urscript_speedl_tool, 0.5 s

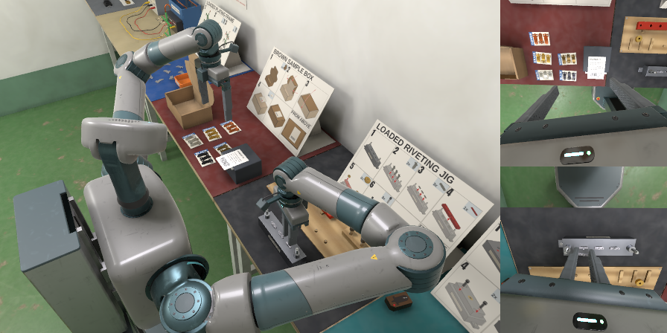R 79 902 673, 2 100 1, -35 -1 94, 25. L -145 712 1077, 0 100 0, 62 0 -78, 128. Base. Camera 1804, -3 68 74, 100 4 0

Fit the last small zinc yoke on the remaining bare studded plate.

speedl(in_tool([0.010, -0.001, 0.002, 0.00, 0.01, -0.15]), a=5) # right
rq_move(209) # right
speedl(in_tool([0.000, 0.000, 0.000, 0.00, 0.00, 0.00]), a=5) # left
rq_move(0) # left
set_base([0.000, 0.000, 0.000])
